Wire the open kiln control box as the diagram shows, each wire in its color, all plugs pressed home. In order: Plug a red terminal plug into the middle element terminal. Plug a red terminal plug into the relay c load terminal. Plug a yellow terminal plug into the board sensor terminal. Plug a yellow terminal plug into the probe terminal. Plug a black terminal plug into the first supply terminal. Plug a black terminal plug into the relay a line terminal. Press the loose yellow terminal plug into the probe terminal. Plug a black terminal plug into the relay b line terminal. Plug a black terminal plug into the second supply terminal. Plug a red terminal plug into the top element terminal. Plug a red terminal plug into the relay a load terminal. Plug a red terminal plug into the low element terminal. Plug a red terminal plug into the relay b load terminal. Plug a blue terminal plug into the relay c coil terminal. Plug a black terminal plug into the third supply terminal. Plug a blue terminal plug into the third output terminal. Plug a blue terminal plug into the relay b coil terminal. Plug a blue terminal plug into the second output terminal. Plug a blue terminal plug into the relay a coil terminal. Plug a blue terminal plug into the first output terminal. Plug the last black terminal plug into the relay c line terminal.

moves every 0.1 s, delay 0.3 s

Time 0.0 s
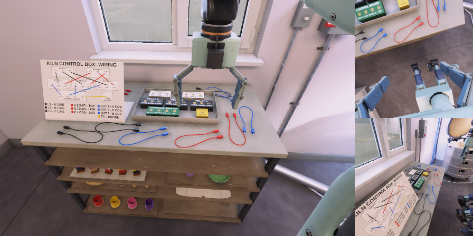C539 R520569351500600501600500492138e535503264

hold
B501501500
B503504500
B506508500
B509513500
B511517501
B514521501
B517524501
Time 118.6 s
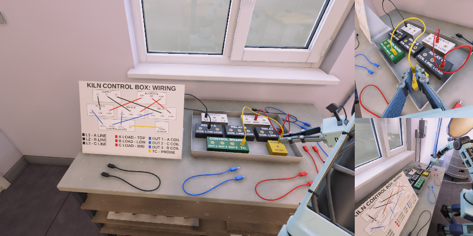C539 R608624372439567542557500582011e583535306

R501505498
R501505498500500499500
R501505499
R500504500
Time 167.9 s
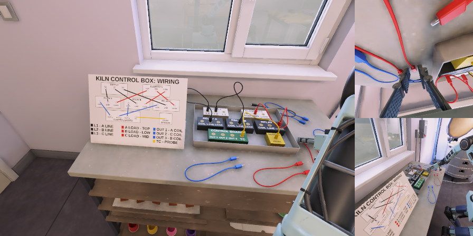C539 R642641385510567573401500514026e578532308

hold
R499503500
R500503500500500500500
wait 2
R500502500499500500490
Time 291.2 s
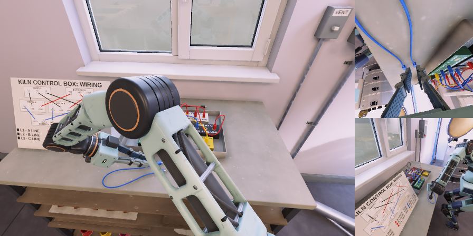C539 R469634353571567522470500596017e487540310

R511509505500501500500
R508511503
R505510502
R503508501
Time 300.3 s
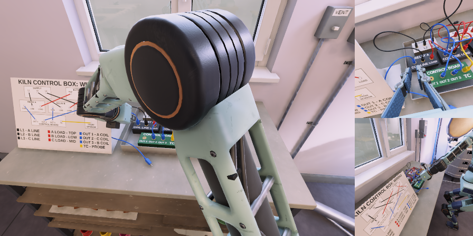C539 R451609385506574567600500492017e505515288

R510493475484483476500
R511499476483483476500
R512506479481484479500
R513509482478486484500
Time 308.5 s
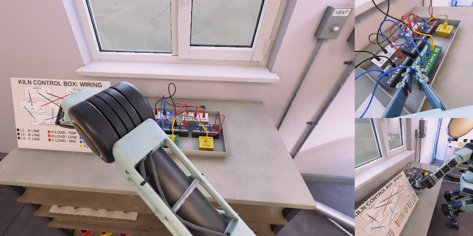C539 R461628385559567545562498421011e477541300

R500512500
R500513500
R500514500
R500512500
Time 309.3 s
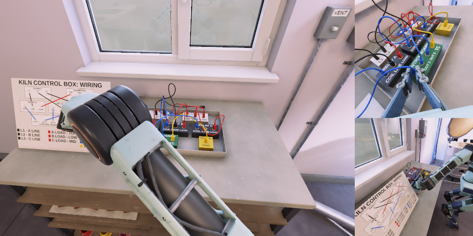C539 R461631385559567546562499421011e476543301

R500499500
hold
hold
hold
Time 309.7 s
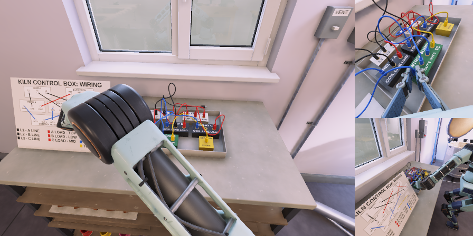C539 R461631385559568545562498421011e477542300

R499499500500500500510
R500500500500500500506
hold
hold
R500500500
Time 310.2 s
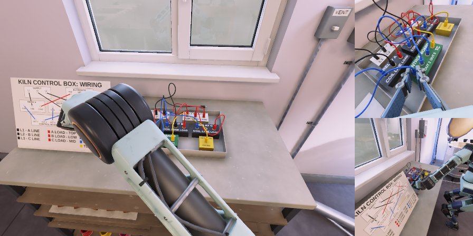C539 R461630385559568545562498421021e477542300

hold
R499499499
R496496497
R493492495
R488487491
R484482488
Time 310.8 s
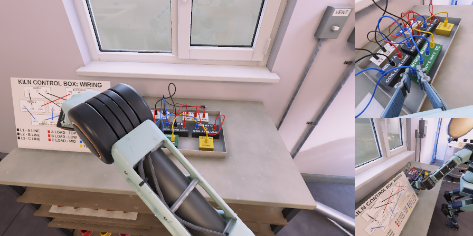C539 R461630384559568545562498421017e477542300

R480478485
R477474483
R474470481
R477467482499499499500
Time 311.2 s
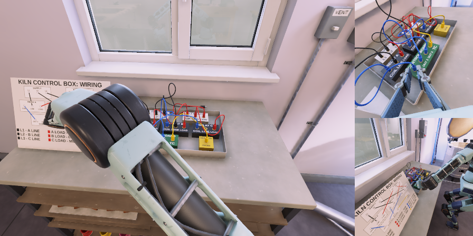C539 R454623379558568545562498422017e476540297

R490461489495493497500
R509457499490487496500
R529457507486481494500
R541464511483477493500
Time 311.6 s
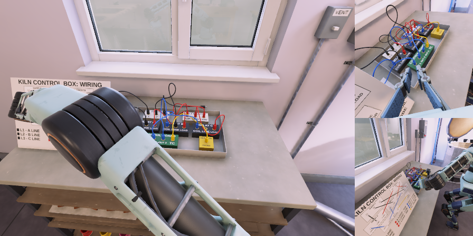C539 R446608372558568545565495425017e476537292

R547474514482475493500
R551481516482475493500
R548486516482475493500
R546488516481475492500
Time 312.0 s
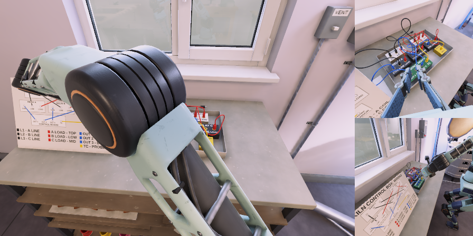C539 R462592377549574547585473454017e493521290

R541490516482476492500
R538492516482476493500
R535493516483476493500
R534494518483476493500
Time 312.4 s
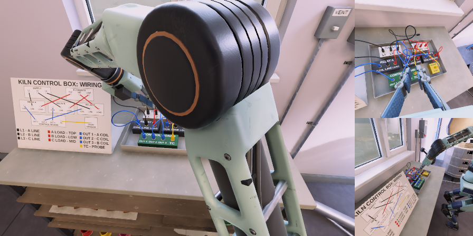C539 R481587384541581543590456496017e509513288

R532495520483476493500
R531496522483476491500
R530498523485476488500
R529500526486476485500
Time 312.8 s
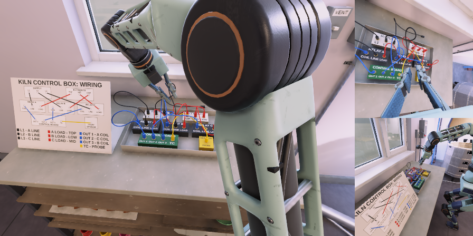C539 R496584391535587535579452539017e517513292

R528501528487476483500
R526504530488476483500
R525506533488475483500
R524509534488476483500
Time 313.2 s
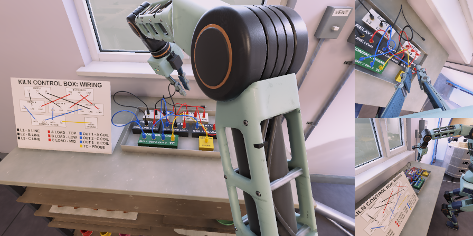C539 R507583401540587530553451569017e518517300

R521513535488476483500
R518517537488476483500
R514522539488476483500
R511529540488476483500
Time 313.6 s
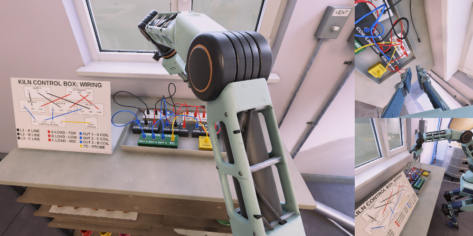C539 R519587417552580531506461592017e517528315

R507537540488476483500
R504545540489476484500
R499552535490479486500
R497554527493483489500
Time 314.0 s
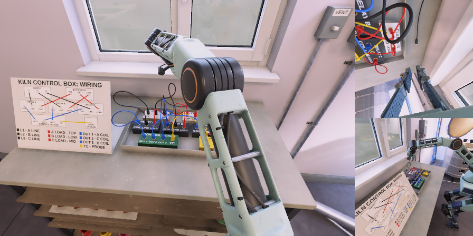C539 R525599434559572535466483592017e514543327

R495552519497490494500
R496542511
R496531505
R498520502
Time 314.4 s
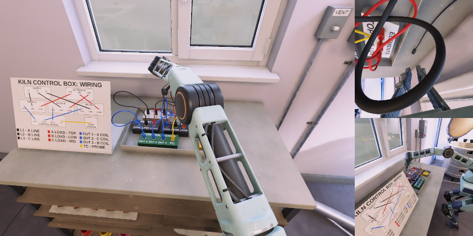C539 R525622446562567541444501583017e511560335

R499510501
hold
hold
hold
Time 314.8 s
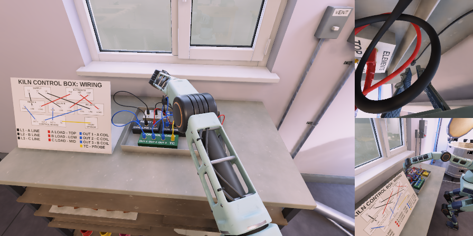C539 R524631447561567542444500583017e510565337

R507501504500501500512
R513503509
R516507510499502500500
R515510510
R512514508500501500500
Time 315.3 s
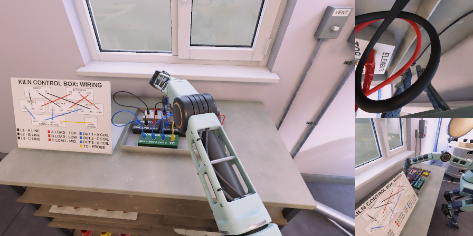C539 R526632449562567542444500583022e511569339

R509514506501501499500
R505513504501501499500
R503511503
R502509501
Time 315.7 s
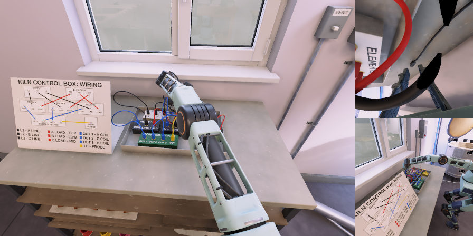C539 R532636452562568540446500584029e513579341

R501506501
R500503501
hold
R500503500
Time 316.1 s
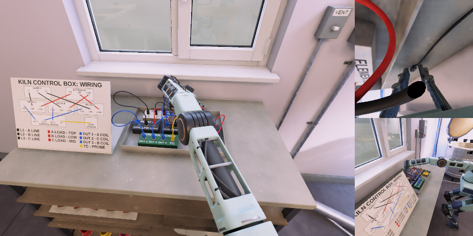C539 R533641453563567539447500585029e513582342

hold
R500502499499500500471
hold
R499500500
hold
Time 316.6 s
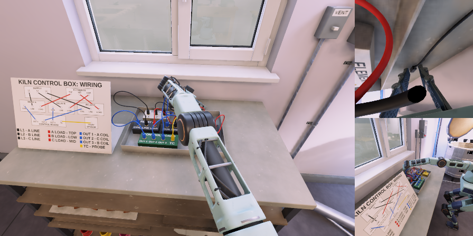C539 R533641454563567540447500585029e513583342

hold
hold
hold
hold
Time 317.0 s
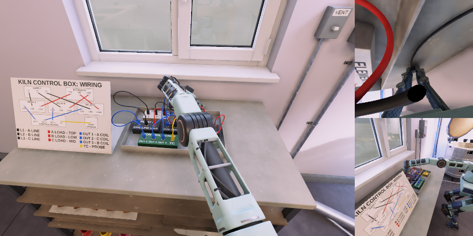C539 R533641453563567539447501585011e513584342

R501492498
R501482496
R502470492
R502462489500501501500
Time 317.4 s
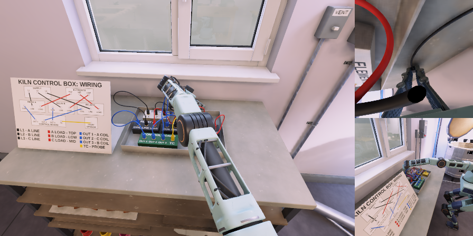C539 R533640453563567539447501585011e513582341

R503449483501502506500e515443486
R503443479502504511500e522438480
R504443476504507519500
R503449475505510526500
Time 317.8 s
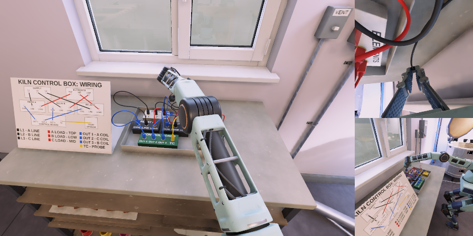C539 R533627449562567540447499585011e514569339

R503455474505513529500
R502462475504514530500
R501471476504515530500
R501476477504516529500
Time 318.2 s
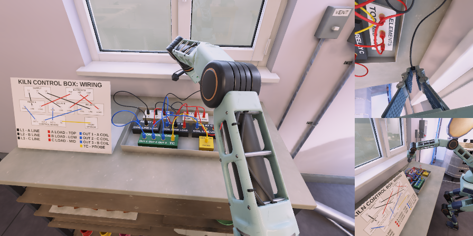C539 R535603439544580539460478589011e525542329

R501479476503517528500
R501484477502518527500
R500489478502519526500
R500492476502520526500
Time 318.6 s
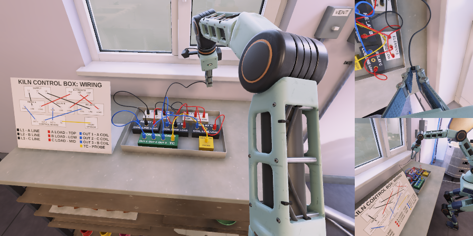C539 R535589427513591539499461592011e542524314

R499496476501521525500
R500501476501522525500
R499508476501523523500
R498515475501524522500
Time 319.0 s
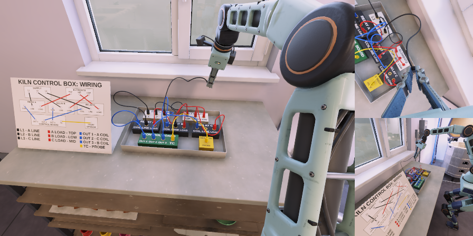C539 R535586417490590542540465585011e549516301

R496524476502524521500
R497534476503524519500
R497547479503523517500
R497555482503521514500
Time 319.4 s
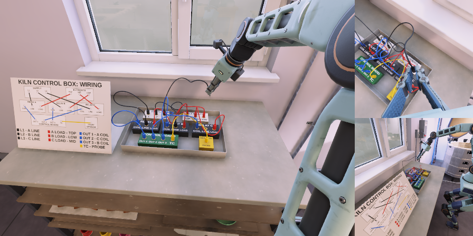C539 R535590408477584549572481567011e551511290

R499555488502515509500
R500546492502509505500
R500534496501504502500
R500522498
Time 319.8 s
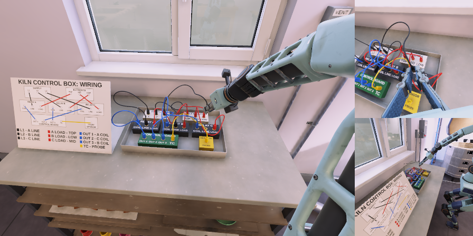C539 R533614399477575562593498537011e555510285

R499511500
R500504500
hold
hold
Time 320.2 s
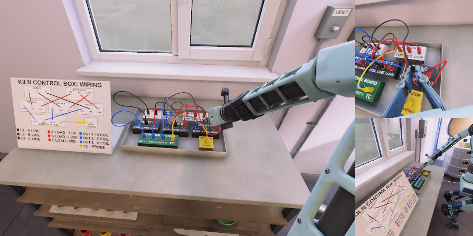C539 R533625398478574563594500533011e563514290

R502500499
R504502497
R504503497
R501504499
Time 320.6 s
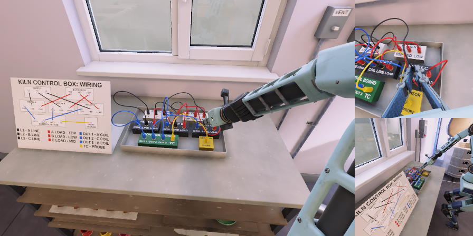C539 R534625398478574563594500534011e564514290

R500505500
R500505500
R500505500
R500504500
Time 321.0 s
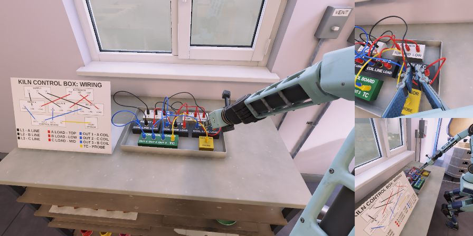C539 R535626397478574563594500534011e566515290

R500503500
hold
hold
R500505500
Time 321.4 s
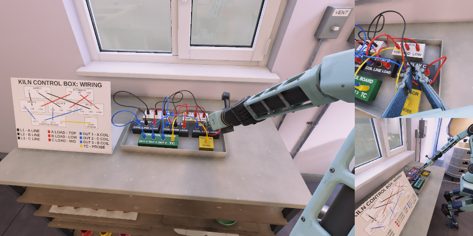C539 R535628397478574563594500534011e567516291

R500509500
R500511500
R500512500
R500512500499500500500
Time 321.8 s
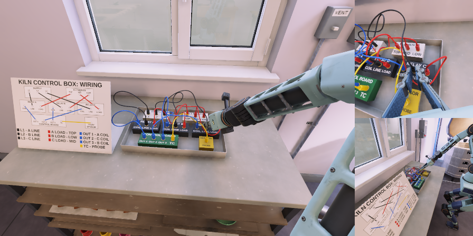C539 R535628398478574564594499534011e569517292

hold
R500504500
R500500500
R500499500
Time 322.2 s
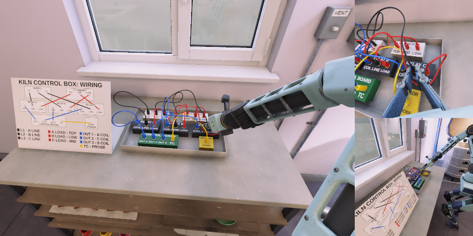C539 R535630398478573565594499534011e571518293

R500498500
hold
hold
R500499500500500500510
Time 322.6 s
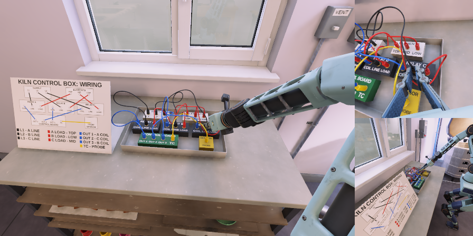C539 R535629397478574563594500534011e569517292

R500500500500500500506
hold
R500500499
R501497496
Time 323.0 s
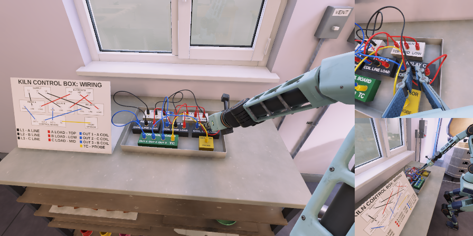C539 R535629398478574563594500534018e568517292

R502492493
R504486489
R505481484
R507476480
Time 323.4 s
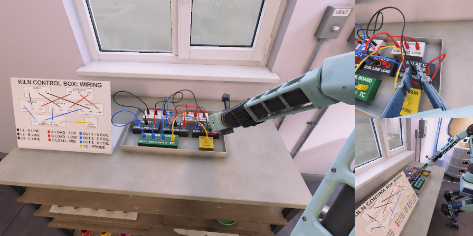C539 R535628396478574563594500534017e568516290

R508472478
R509469481498500499500
R510466487495500498500
R513460491491500498500
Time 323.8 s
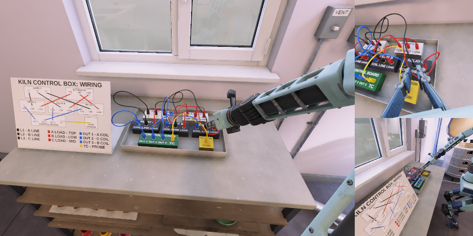C539 R538618388478574563594499534017e563509277

R517458493488500497500
R514471495491500497500
hold
R501499501
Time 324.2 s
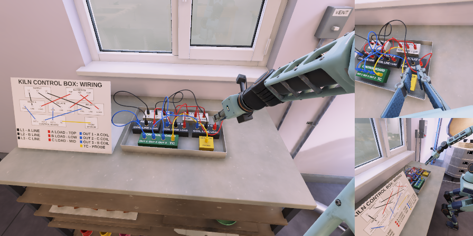C539 R543601383481582554594500534017e546504268

hold
R500500500
hold
R508490500497500499533
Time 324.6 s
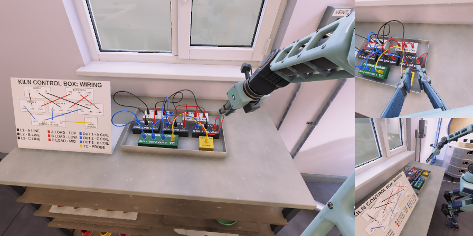C539 R545599383482584552594500534017e545504267

R521473500492500497500
R530464501490500496500
R529468501491500497500
R523477501494500498500
R518483501497500499500
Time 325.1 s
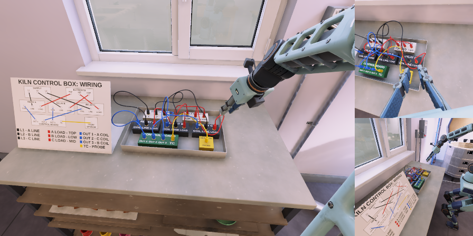C539 R551591382484588546594499534036e547504269

R510491501
R505496501
R501499500
hold
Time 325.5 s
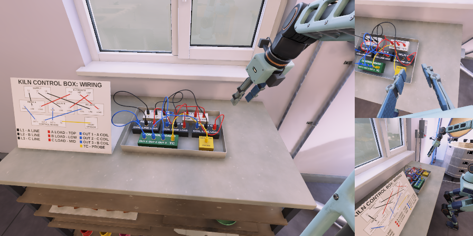C539 R560582383486591539594500534050e550505271

hold
hold
hold
hold
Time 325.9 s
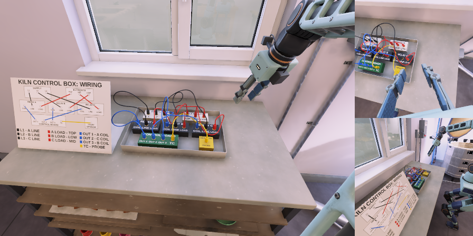C539 R560581383486591539594500534050e550505271

hold
hold
hold
hold
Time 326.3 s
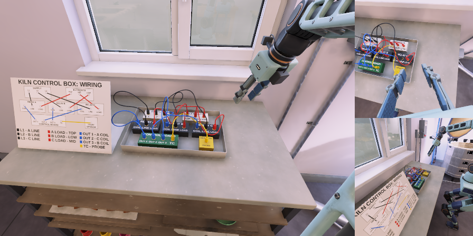C539 R560582383486591539594500534050e550505271

hold
hold
hold
hold
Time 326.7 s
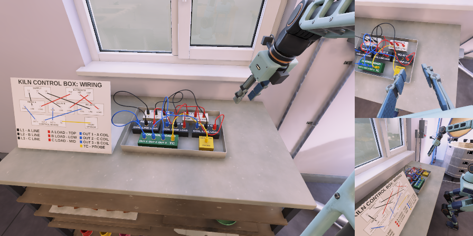C539 R560582383486591539594500534050e550505271

done
